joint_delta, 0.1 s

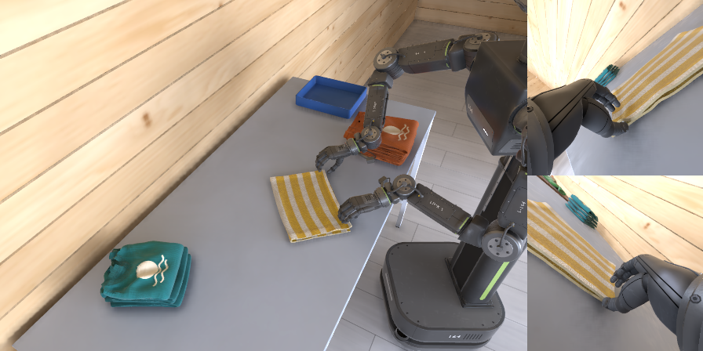R joints 65 40 -113 102 -21 -56 112, 541 -108 31, 46 10 -88, 86 19 47, 28, tips 12 19 105, 17 60 105, 4 60 105, -11 60 102, -23 62 92. L joints 1 17 -38 109 -43 -62 65, 490 117 31, 47 10 -88, -86 -19 -48, 29, tips 13 -18 105, 18 -60 105, 4 -60 105, -11 -60 102, -23 -62 92. Torso joints 763. Base. Camera 684 932 981, 6 -73 -68, -100 -3 -5

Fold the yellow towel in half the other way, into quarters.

R501501500501503503499499t500500500i500500500m500500499r500500500l500500500 L500501500502503497496501t500500499i500500500m500500500r500500500l499500501 B500500500
